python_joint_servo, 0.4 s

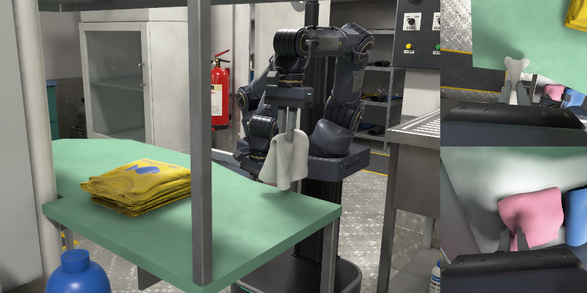R joints -66 77 -45 82 32 55 25, 429 97 751, -1 -11 -99, -10 -99 11, 12. L joints 8 39 12 51 -28 89 3, 595 316 1008, 5 0 -100, 3 -100 0, 12. Torso joints 435. Base. Camera 1520 923 1267, -72 -64 -26, -67 75 0
right.servo_j([-1.160, 1.337, -0.793, 1.430, 0.558, 0.961, 0.443])
right.gripper.move(0.012)
left.servo_j([0.139, 0.679, 0.213, 0.882, -0.485, 1.550, 0.047])
left.gripper.move(0.012)
torso.move(0.435)
base.move(0.000, 0.000, 0.000)

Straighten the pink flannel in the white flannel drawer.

right.servo_j([-1.161, 1.332, -0.795, 1.434, 0.554, 0.963, 0.442])
right.gripper.move(0.007)
left.servo_j([0.138, 0.679, 0.213, 0.881, -0.485, 1.552, 0.046])
left.gripper.move(0.006)
